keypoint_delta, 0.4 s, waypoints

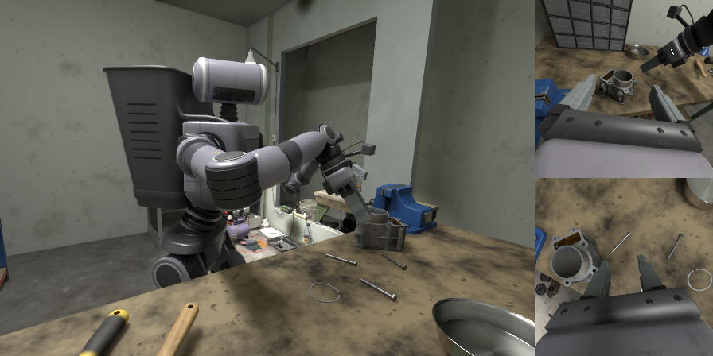R 236 186 608, 52 83 -20, -36 -1 -93, 49. L 266 125 832, 28 26 -92, -96 0 -29, 94. Camera 297, 1 17 99, 100 -3 0

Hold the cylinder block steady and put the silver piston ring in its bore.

R460530460482499432484499498 L504507487
